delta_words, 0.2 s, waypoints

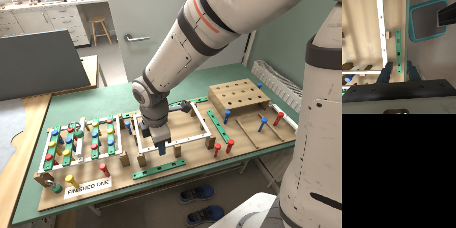R -52 469 331, 1 100 -1, 35 -1 -94, 38. Base. Camera 632, -2 70 71, 100 3 0

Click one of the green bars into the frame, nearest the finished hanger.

R left 9 down 37 near 3 cw 3 B500500500
